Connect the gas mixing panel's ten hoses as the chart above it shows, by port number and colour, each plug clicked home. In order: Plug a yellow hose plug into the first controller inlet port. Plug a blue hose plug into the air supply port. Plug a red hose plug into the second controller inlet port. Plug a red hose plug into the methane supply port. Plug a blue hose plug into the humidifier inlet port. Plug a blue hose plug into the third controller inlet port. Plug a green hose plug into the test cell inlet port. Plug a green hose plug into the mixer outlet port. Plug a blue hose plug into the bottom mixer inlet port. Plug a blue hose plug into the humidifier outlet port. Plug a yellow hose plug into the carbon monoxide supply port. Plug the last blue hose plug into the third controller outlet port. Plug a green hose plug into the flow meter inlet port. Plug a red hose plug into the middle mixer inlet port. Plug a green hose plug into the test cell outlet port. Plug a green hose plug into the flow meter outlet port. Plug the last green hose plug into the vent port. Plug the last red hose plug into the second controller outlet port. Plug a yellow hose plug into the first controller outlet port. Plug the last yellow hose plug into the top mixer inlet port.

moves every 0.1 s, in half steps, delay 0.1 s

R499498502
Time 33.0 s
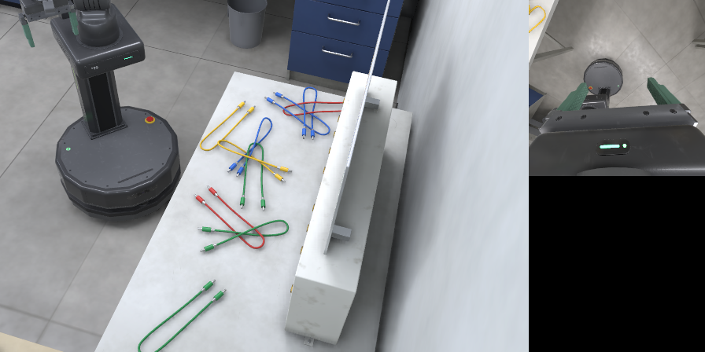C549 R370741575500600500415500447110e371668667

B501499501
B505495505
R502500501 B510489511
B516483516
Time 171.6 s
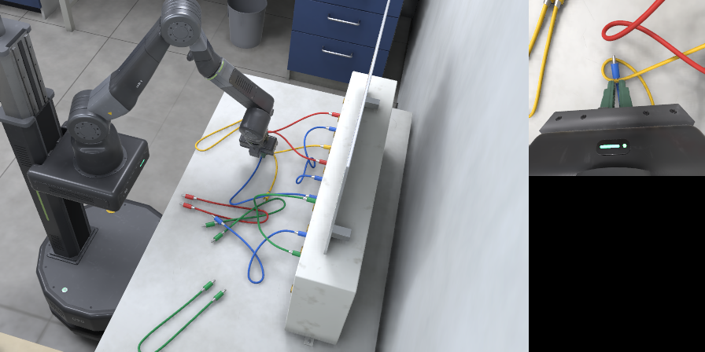C549 R518841567514593535594499465007e459708557

hold
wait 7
R493508502499500504515
hold
hold
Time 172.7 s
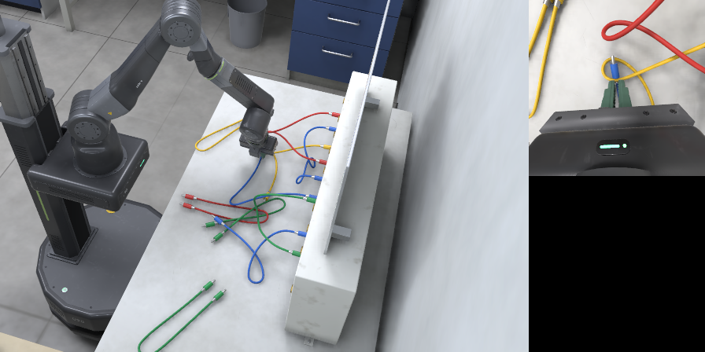C549 R518841567514593535594499465006e459708557

hold
hold
hold
R497496501
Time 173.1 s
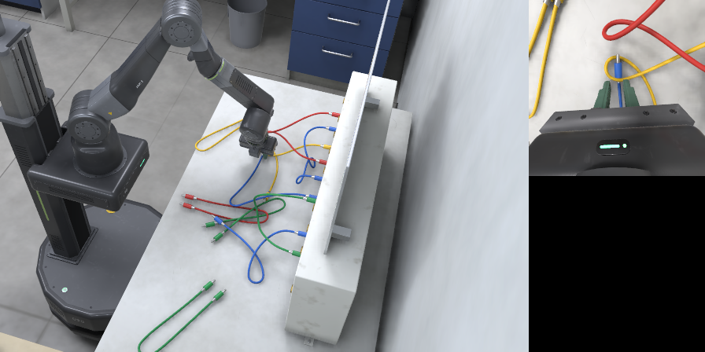C549 R518842567513593535594500465022e460708557

R496484501
R497470501
R497458501
R496456501
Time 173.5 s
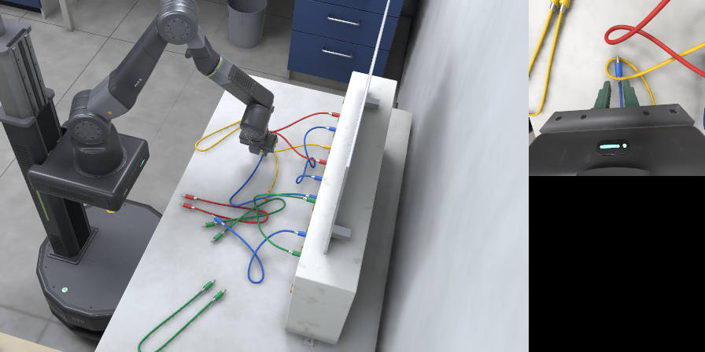C549 R517837567513593535594500465022e457707557

R496464499
R498478499
hold
hold
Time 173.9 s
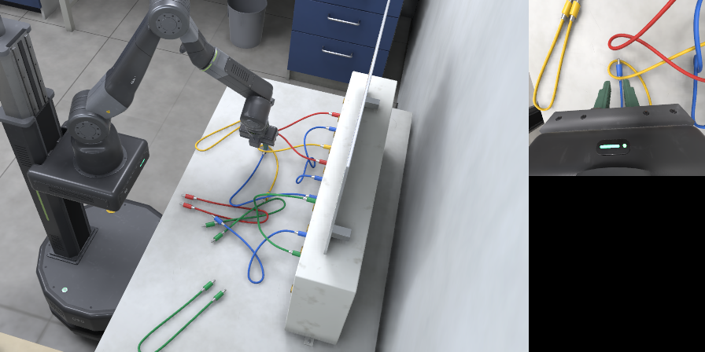C549 R517831567513593535594500465022e452703557

hold
R500514494497500501496
R502530488493498502500
R505540487490498503500
R503542491493500502500
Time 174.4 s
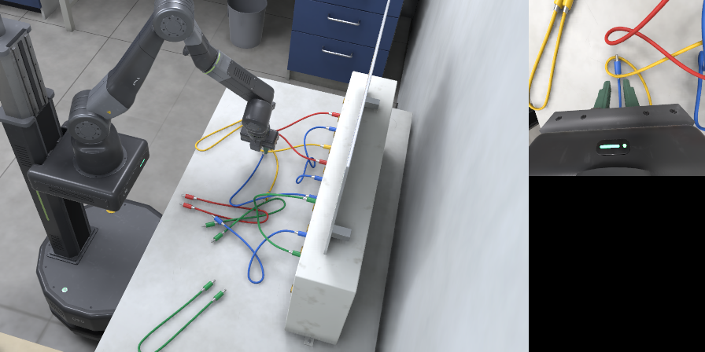C549 R518835566511594532594500466019e455705557

R499536496496500501500
R499524497
R498512499
hold
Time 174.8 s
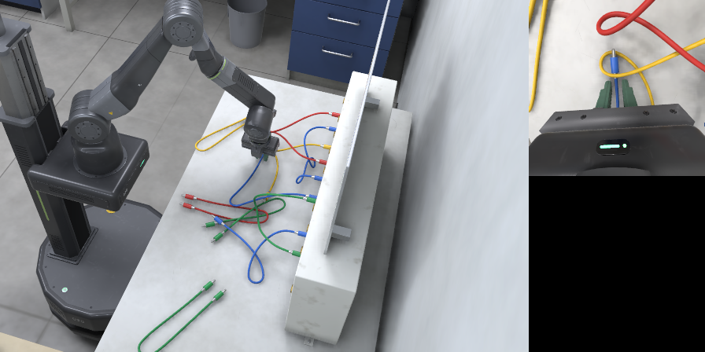C549 R518843565510595529594500466018e461709558

hold
R498498499500500500482
hold
hold
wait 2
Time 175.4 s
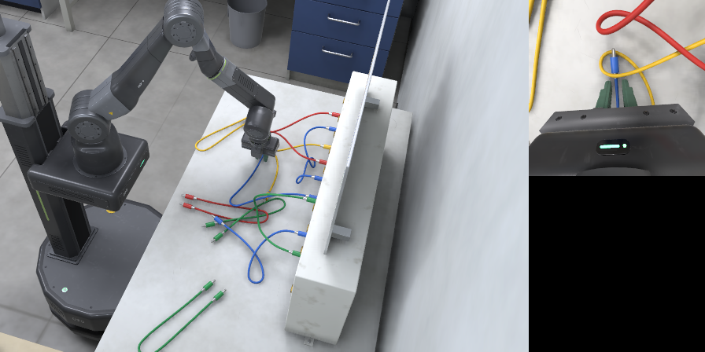C549 R518843565510595529594500466017e461709558

hold
hold
hold
R491486497
R479472493
